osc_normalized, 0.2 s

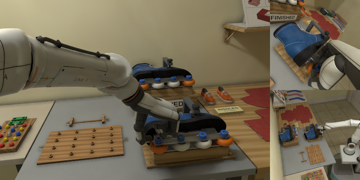R 495 -169 88, 1 0 -100, 57 -82 0, 13, tips 24 41 155, 25 90 156, 8 62 106, -14 57 94, -30 56 85. Base. Camera -110 -239 516, 90 20 -38, 19 -98 -5

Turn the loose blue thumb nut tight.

[-0.029, 0.041, 0.001, 0.000, 0.000, 0.000, 0.83, 0.007, 0.007, -0.001, 0.001, 0.007, -0.001, 0.000, 0.000, 0.000, 0.000, 0.000, 0.000, 0.000, 0.000, 0.000, 0.000, 0.000, 0.000]
